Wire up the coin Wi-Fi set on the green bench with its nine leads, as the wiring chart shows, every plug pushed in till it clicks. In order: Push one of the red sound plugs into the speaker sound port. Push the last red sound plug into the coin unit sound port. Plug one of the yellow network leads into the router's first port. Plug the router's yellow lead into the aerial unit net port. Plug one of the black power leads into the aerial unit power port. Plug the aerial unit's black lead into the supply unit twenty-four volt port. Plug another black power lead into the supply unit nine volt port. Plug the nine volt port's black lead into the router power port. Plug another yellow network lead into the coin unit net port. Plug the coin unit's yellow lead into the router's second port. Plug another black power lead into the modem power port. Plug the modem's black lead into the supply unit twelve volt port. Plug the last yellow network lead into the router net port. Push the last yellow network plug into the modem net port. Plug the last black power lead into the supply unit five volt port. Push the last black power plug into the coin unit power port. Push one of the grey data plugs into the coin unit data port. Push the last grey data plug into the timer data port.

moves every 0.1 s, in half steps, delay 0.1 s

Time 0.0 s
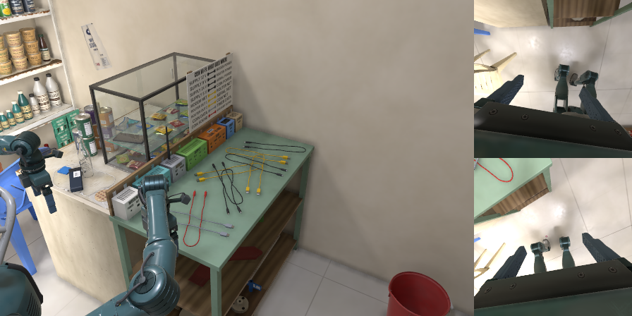C532 R449703447500600500571500429110e461661375 L349694483500600500571500429110e275647478

hold
B500499501
B501496505
B503492511
B504488516
B505484521
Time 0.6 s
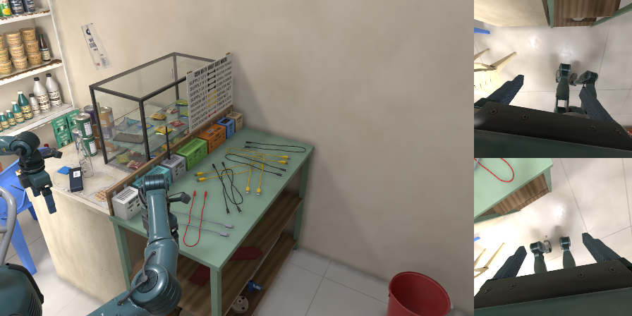C532 R449703448500600500572500431110e462661376 L349694483500600500572500430110e275647476

B507481526
B508478531
B509474535
B510471538
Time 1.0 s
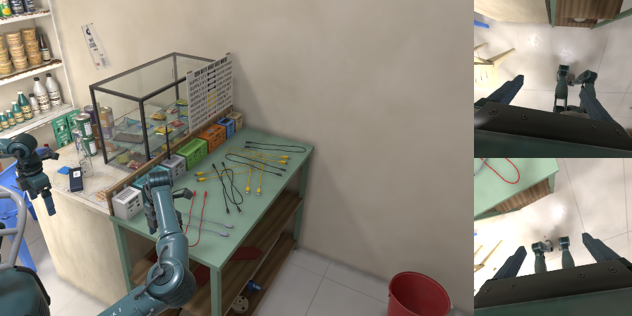C532 R451703453500600500577500436110e470661381 L349694479500600500577500436110e275647467

B512469541
B513467545
B513466547
B513464550
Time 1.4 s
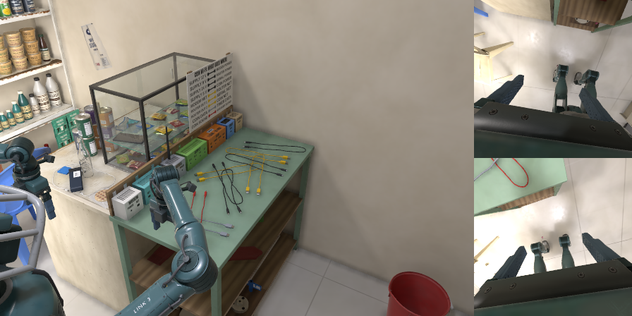C532 R455703459500600500584500446110e481661391 L350694474500600500584500446110e278647453

B513463551
B514462552
B515461552
B515461552
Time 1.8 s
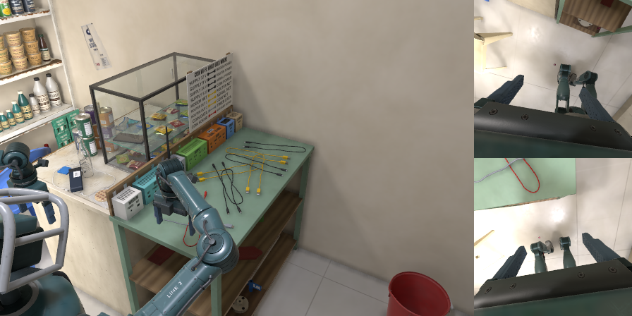C532 R456703468500600500591500460110e494661405 L351694466500600500591500459110e283647435

B514463551
B513464549
B513465548
B512467545
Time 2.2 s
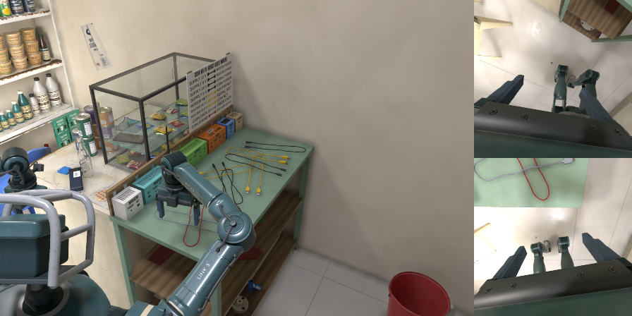C532 R458703479500600500597500476110e506661425 L354694459500600500597500476110e294647414

B511469543
B510471539
B510474536
B508477531
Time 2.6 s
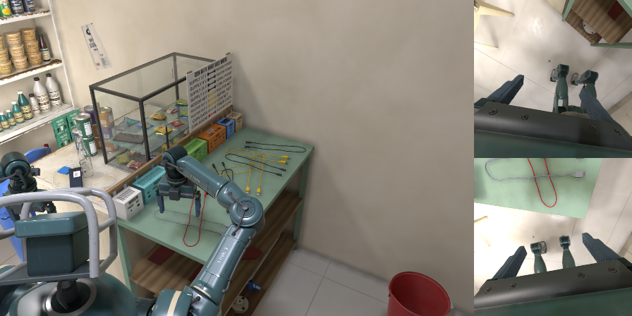C532 R457703487500600500599500488110e512661438 L357694454500600500599500488110e302647402

B507481526
B505484521
B504488516
B503492511
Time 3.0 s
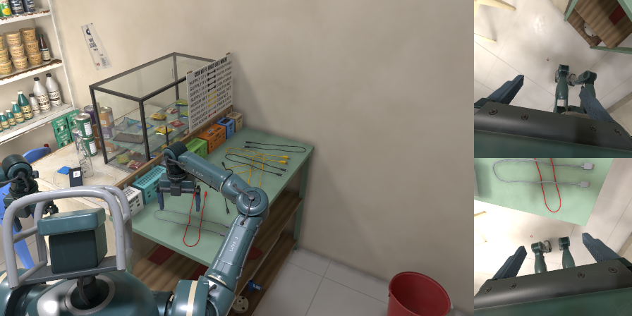C532 R456703491500600500600500496110e514661446 L359694451500600500600500495110e307647396

B502496506
B500498502
B499498501
B499498502
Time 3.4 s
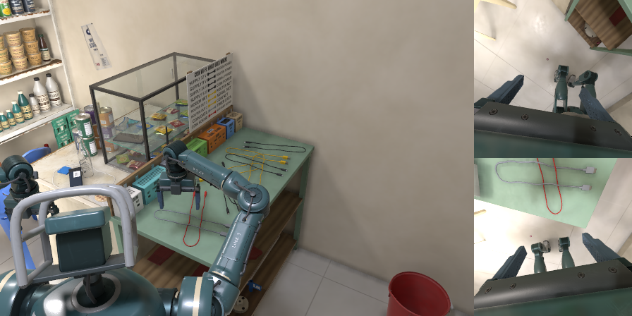C532 R456703492500600500600500497110e515661447 L359694450500600500600500497110e309647395

B500496504
B500495505
B499493506
B498492507
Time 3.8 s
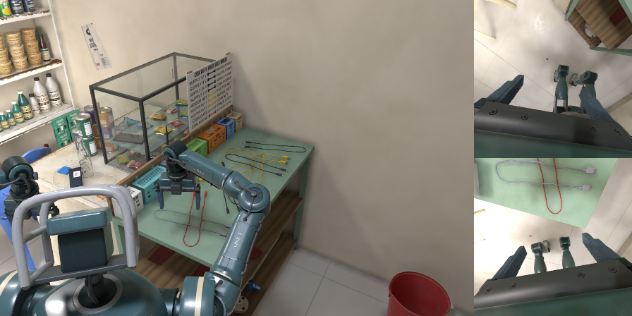C532 R457703492500600500600500498110e516661448 L360694449500600500600500498110e310647393

B498491509
B498490510
B498488511
B498487512
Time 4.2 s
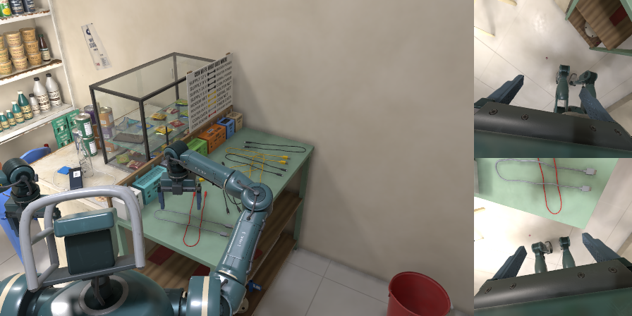C532 R457703492500600500600500501110e517661449 L362694447500600500600500500110e313647390

B497486513
B497485514
B497483515
B497482517
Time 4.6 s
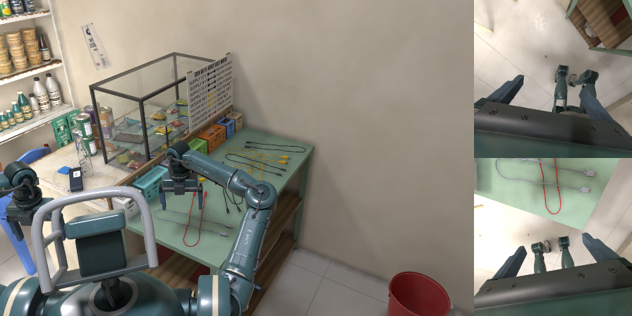C532 R459703492500600500600500505110e521661452 L365694442500600500600500505110e320647383

B497481518
B497480519
B496479520
B496478521
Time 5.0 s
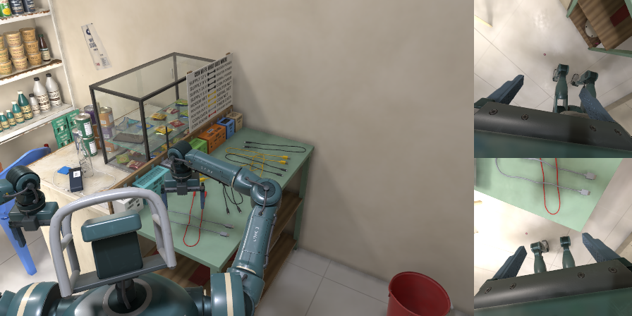C532 R460703492500600500600500510110e524661455 L369694438500600500600500510110e326647377

B496476522
B496475522
B495474524
B495473525
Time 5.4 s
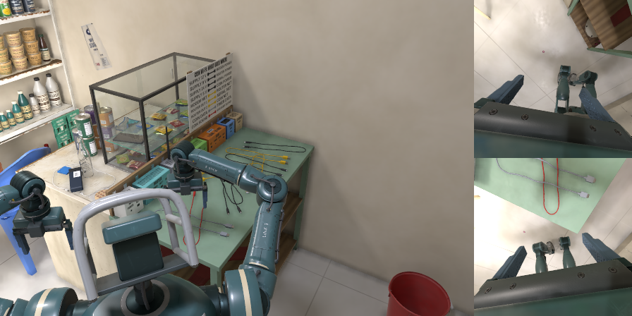C532 R463703492500600500599500517110e529661460 L376694432500600500599500517110e339647366

B495472526
B495471527
B495471528
B495470528
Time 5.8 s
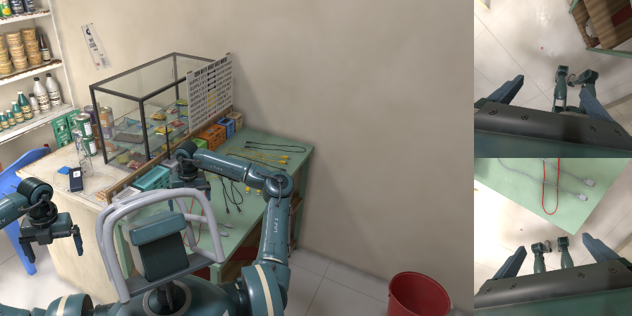C532 R465703492500600500597500524110e533661464 L383694426500600500597500524110e348647359

B495468529
B495467530
B495467531
B494467532
